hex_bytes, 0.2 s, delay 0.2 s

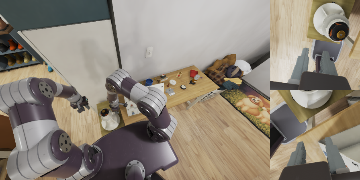R -159 773 319, -1 100 0, -2 0 100, 40. L -381 655 284, -1 100 0, 93 1 37, 26. Base. Camera 951, 0 82 57, 100 0 0

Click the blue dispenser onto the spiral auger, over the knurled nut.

5BC8A97D07FD7FEA0F9398739328027F780F7FEBA4800800800
